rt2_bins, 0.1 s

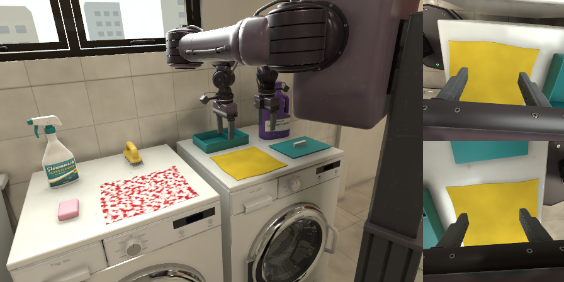R 409 -233 999, 0 0 -100, -93 36 0, 78. L 478 -53 1000, 0 0 -100, 94 -35 0, 77. Base. Camera -154 675 1335, 65 -67 -35, -73 -68 -5

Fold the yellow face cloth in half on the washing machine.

0 128 128 114 128 128 128 74 128 129 114 128 128 128 77 128 128 128
